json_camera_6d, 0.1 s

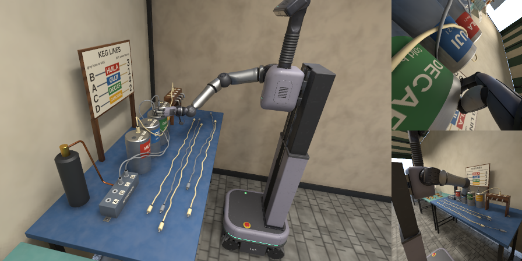R -229 -110 1222, -93 -20 32, -36 26 -90, 8, tips 8 31 104, 21 52 107, 5 52 107, -9 36 46. Base. Camera 726, 5 -87 -48
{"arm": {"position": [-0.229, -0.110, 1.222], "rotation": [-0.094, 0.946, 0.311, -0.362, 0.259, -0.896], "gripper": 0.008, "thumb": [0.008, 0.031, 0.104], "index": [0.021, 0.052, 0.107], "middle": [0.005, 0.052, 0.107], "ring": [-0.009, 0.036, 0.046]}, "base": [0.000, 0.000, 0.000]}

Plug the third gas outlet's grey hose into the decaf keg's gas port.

{"arm": {"position": [-0.229, -0.106, 1.222], "rotation": [-0.077, 0.952, 0.298, -0.364, 0.251, -0.897], "gripper": 0.000, "thumb": [0.014, 0.048, 0.097], "index": [0.018, 0.037, 0.102], "middle": [0.005, 0.039, 0.101], "ring": [-0.009, 0.036, 0.046]}, "base": [0.000, 0.000, 0.000]}
